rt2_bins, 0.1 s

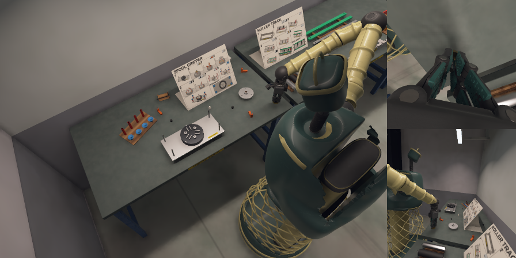R 470 -349 913, 0 -1 -100, 62 -78 1, 9. Base. Camera -168 656 2289, 49 -27 -83, -61 -79 -11

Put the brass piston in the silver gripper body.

0 133 146 135 128 128 128 254 128 128 128
